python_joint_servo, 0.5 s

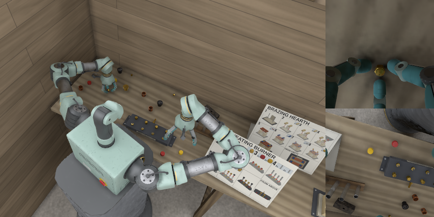R joints 103 41 -69 128 -114 135 132, 343 -169 1159, 0 0 -100, 0 100 0, 142, tips 0 -82 147, 71 41 147, -71 41 147. L joints 64 70 -78 92 -127 93 59, 445 473 865, -1 0 -100, 43 90 0, 26, tips 0 21 147, 18 -11 147, -19 -11 147. Torso joints 404. Base. Camera -267 -413 2232, 50 31 -81, 63 -77 10
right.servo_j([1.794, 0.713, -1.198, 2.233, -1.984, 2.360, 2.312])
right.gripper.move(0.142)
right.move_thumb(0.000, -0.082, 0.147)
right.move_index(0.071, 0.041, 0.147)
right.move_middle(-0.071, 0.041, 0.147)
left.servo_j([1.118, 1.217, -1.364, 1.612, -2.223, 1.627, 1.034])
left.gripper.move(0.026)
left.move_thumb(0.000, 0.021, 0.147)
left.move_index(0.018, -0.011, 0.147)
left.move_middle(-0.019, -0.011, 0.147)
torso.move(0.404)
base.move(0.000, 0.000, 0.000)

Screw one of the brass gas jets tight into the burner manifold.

left.gripper.move(0.000)
left.move_thumb(0.000, 0.009, 0.147)
left.move_index(0.009, -0.005, 0.147)
left.move_middle(-0.011, -0.006, 0.147)
